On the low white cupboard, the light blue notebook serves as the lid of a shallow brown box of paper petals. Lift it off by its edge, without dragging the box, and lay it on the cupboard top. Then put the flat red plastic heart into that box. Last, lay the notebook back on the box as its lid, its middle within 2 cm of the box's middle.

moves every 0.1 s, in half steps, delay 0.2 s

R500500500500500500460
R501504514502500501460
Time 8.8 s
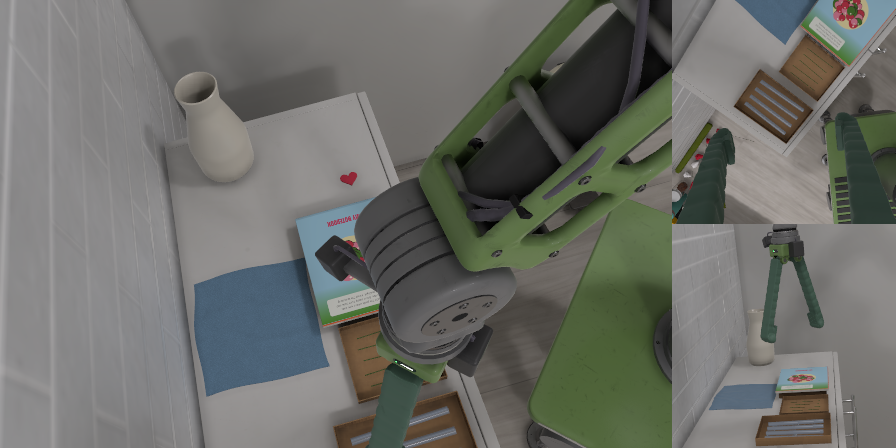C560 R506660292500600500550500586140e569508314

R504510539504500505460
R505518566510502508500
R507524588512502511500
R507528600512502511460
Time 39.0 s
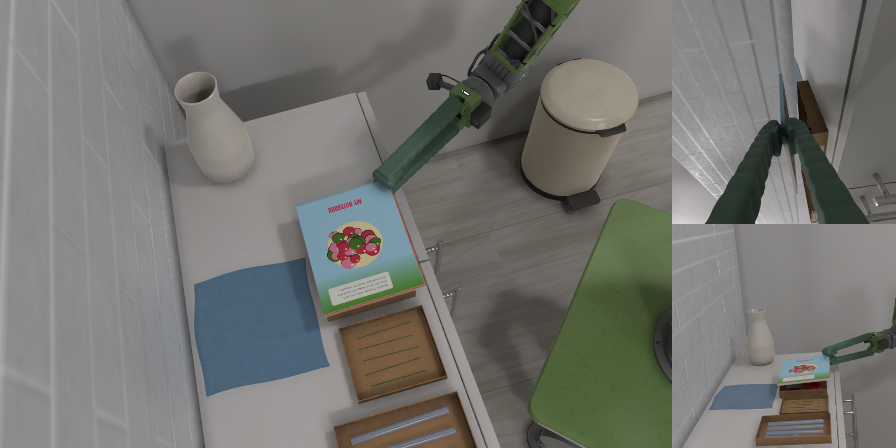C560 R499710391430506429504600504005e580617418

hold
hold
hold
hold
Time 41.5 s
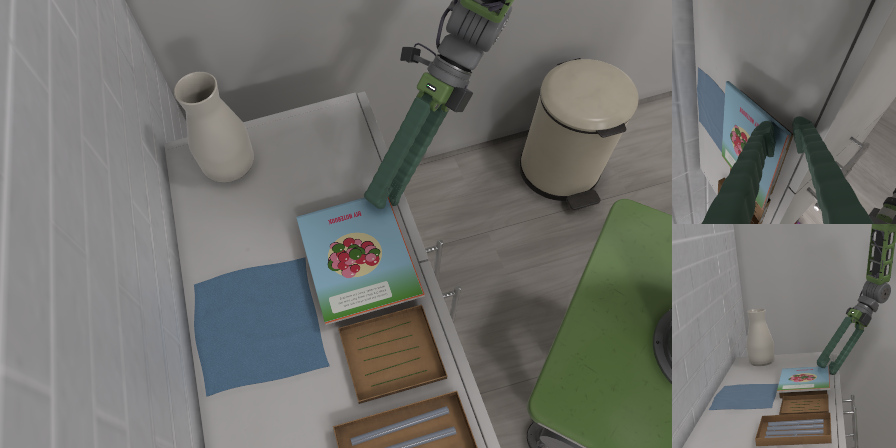C560 R498719390452572451551569551026e562568408

R513494514
R528486529
R535462535
R537438536
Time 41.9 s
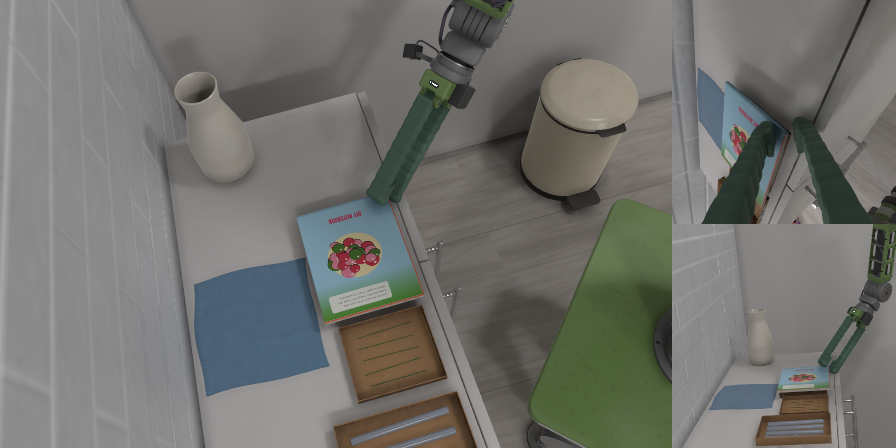C560 R501717393451572451551569551026e565567410

R536426538
R535426535
R529438530
R521456520
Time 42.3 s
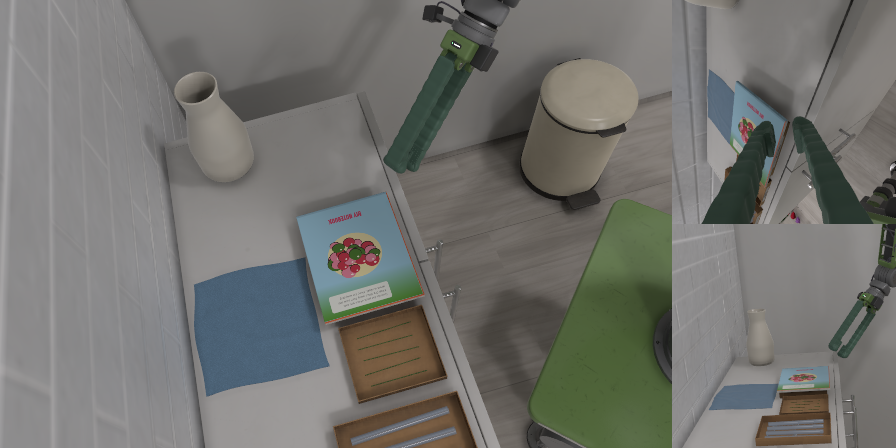C560 R509702401451572451551569551026e573553414

R510478510
hold
hold
R500500500
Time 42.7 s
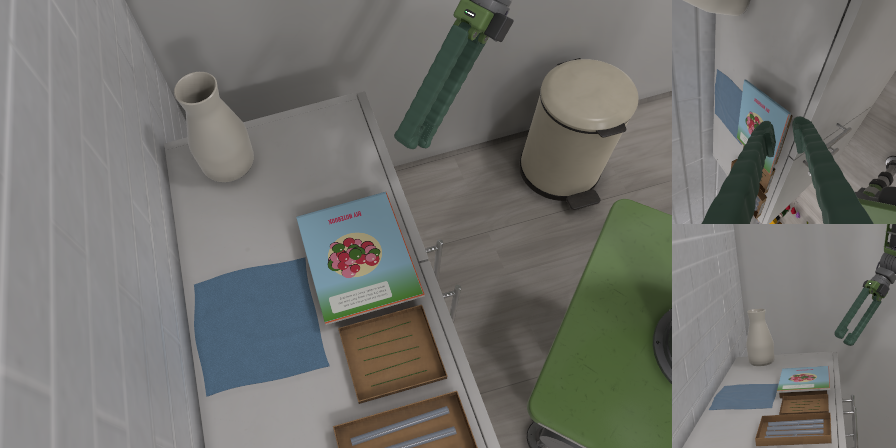C560 R512696404451572451551569551026e576548414

hold
hold
hold
hold
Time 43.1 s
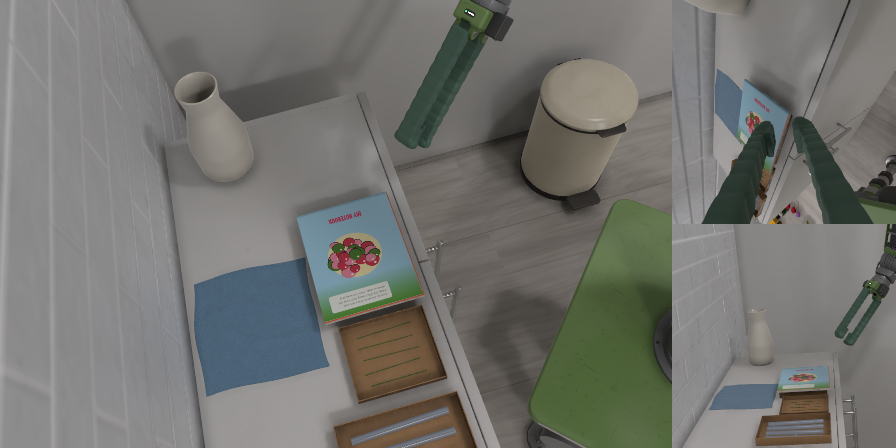C560 R512696404452572451551569551026e576548414

hold
hold
hold
hold
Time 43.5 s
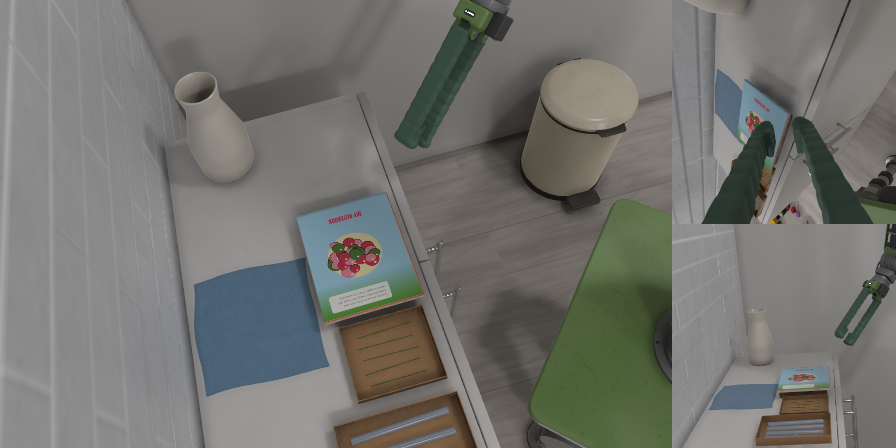C560 R512696404452572450551569551026e576548414

done
